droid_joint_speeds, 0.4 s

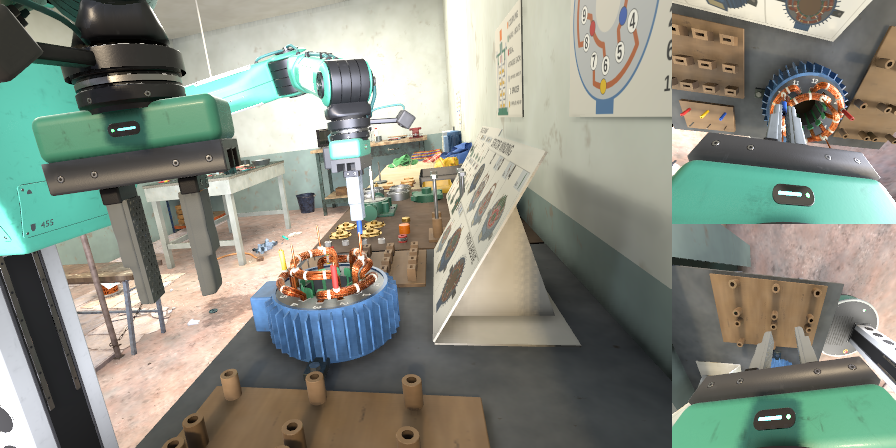R joints 104 60 -101 105 -83 89 -61, 568 -343 1033, 1 0 -100, -96 -26 -1, 32. L joints 102 22 -108 88 104 -75 62, 626 56 984, -1 -4 -100, -1 -100 4, 7. Torso joints 635. Base. Camera 749 -571 1122, -25 94 -23, 97 22 -13

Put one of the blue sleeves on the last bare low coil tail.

[0.00, 0.00, 0.00, 0.00, 0.00, 0.00, 0.00, 0.70, -0.02, 0.00, -0.01, 0.00, -0.02, 0.01, 0.00, 1.00, 0.000, 0.000, 0.000, 0.000]
